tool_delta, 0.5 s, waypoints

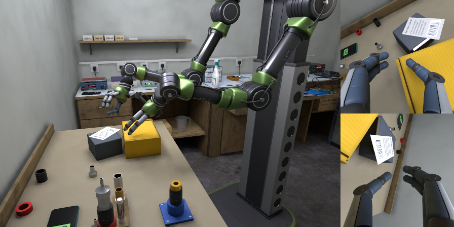R -286 336 994, -39 37 -84, -16 -93 -34, 24, tips 0 -21 146, 12 20 147, -12 20 146. L -154 358 819, -71 69 -18, 9 33 94, 37, tips 0 28 146, 12 -27 147, -12 -26 147. Base. Camera 485, 0 34 94, 100 0 0

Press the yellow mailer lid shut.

R500500500500500500501t500500500i500501500m500500500 L500481528494452404501t500500500i500500500m500501500 B500500500
